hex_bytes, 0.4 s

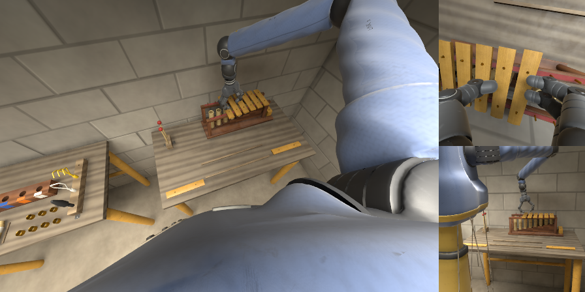R 83 682 737, 14 99 8, -87 16 -46, 50, tips 0 -37 160, 15 35 162, -15 35 162. Base. Head -16 58. Camera 925, 0 85 52, 100 0 0

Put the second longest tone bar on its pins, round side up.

BC45718BF7D17894E2AB5800800800800800800800800800800800800800800
